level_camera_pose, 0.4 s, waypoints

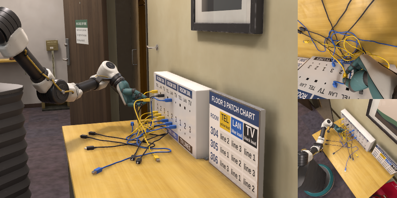R -29 334 1700, 88 5 -48, -2 100 5, 0, tips 14 37 123, 16 58 125, 7 45 63, -10 43 56, -22 42 51. Base. Camera 496, 0 19 98, 100 2 0
R493584675588505452498600505000t500500500i500500500m500500500r500500500l500500500 B500500500

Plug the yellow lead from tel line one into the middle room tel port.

R485584674584504445498600505000t505525489i505473487l501499501
